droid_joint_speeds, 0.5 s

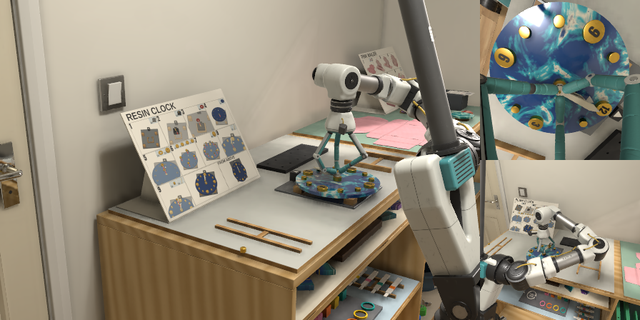R joints 126 54 -81 122 -70 103 -112, 441 -160 878, 0 0 -100, 100 6 0, 9, tips 0 -9 167, 10 5 167, -10 6 167. Torso joints 122. Base. Camera -286 1205 1418, 59 -75 -30, -78 -62 0

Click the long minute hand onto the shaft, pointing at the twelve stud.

[-0.03, 0.01, -0.01, 0.01, -0.03, -0.02, -0.02, 0.93, 0.000, 0.019, -0.015, -0.023, -0.013, -0.021, 0.022, -0.012, -0.020, 0.000, 0.000, 0.000, 0.000]
